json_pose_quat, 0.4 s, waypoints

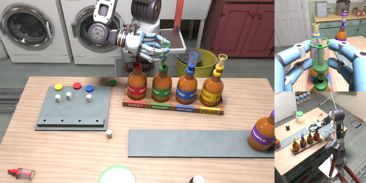R 723 24 282, 26 95 -16, 97 -26 0, 22, tips 18 -19 145, 18 19 146, -18 20 145, -18 -20 145. Base. Camera 1468 -141 862, -68 6 -73, 8 100 1
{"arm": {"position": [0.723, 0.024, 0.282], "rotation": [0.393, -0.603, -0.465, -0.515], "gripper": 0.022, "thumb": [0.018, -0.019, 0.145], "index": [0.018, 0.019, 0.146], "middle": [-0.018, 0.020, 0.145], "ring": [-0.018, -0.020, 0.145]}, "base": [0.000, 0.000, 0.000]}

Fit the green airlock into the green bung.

{"arm": {"position": [0.724, 0.027, 0.262], "rotation": [0.403, -0.596, -0.457, -0.524], "gripper": 0.007, "thumb": [0.018, 0.003, 0.135], "index": [0.018, -0.014, 0.129], "middle": [-0.018, -0.013, 0.128], "ring": [-0.018, 0.013, 0.128]}}
